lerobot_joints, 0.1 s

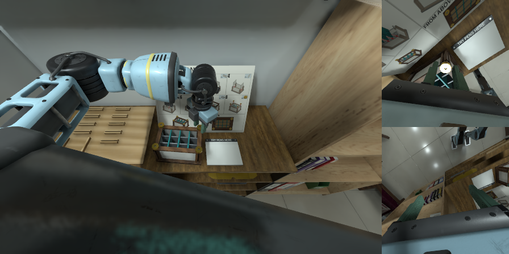R joints 18 120 29 130 -50 90 -132, 290 -321 360, 0 0 -100, 0 100 0, 110. L joints 105 23 -94 100 -94 86 39, 457 65 119, 0 0 -100, -61 -79 0, 35. Torso joints 471. Base. Head 15 53. Camera 141 19 542, 58 15 -80, 26 -97 0
{"right_j1.pos": 17.6, "right_j2.pos": 120.0, "right_j3.pos": 28.9, "right_j4.pos": 130.0, "right_j5.pos": -49.6, "right_j6.pos": 89.7, "right_j7.pos": -132.1, "right_grip.pos": 100, "left_j1.pos": 105.0, "left_j2.pos": 23.3, "left_j3.pos": -93.8, "left_j4.pos": 99.6, "left_j5.pos": -93.7, "left_j6.pos": 85.5, "left_j7.pos": 38.7, "left_grip.pos": 31, "t1.pos": 471.2, "forward.pos": 0.0, "left.pos": 0.0, "turn_left.pos": 0.0, "pan.pos": 14.9, "tilt.pos": 53.3}

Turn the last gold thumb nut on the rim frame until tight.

{"right_j1.pos": 17.5, "right_j2.pos": 120.0, "right_j3.pos": 28.8, "right_j4.pos": 130.0, "right_j5.pos": -49.6, "right_j6.pos": 89.7, "right_j7.pos": -132.1, "right_grip.pos": 100, "left_j1.pos": 104.2, "left_j2.pos": 23.3, "left_j3.pos": -93.0, "left_j4.pos": 99.5, "left_j5.pos": -94.3, "left_j6.pos": 86.3, "left_j7.pos": 65.2, "left_grip.pos": 31, "t1.pos": 471.1, "forward.pos": 0.0, "left.pos": 0.1, "turn_left.pos": 0.0, "pan.pos": 14.8, "tilt.pos": 53.3}
